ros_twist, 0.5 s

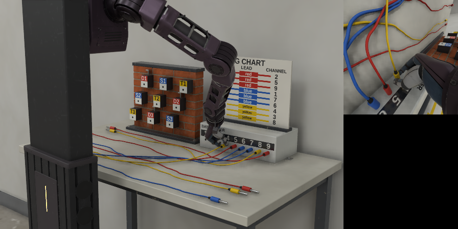R 505 -155 40, 67 -26 -70, -8 91 -41, 4, tips 14 27 104, 13 51 105, 6 38 53, -8 36 47, -18 35 43. Base. Camera -913 -1335 561, 68 70 -22, 72 -70 0

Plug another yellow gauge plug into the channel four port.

twist: {linear: {x: -0.024, y: -0.002, z: -0.002}, angular: {x: 0.00, y: 0.00, z: 0.02}}
gripper: {position: 0.009}
thumb: {thumb_x: -0.002, thumb_y: -0.007, thumb_z: 0.001}
index: {index_x: 0.000, index_y: 0.005, index_z: 0.000}
middle: {middle_x: 0.000, middle_y: 0.000, middle_z: 0.010}
ring: {ring_x: 0.000, ring_y: -0.002, ring_z: 0.006}
little: {little_x: -0.001, little_y: -0.002, little_z: 0.004}
cmd_vel: {linear: {x: 0.000, y: 0.000}, angular: {z: 0.000}}
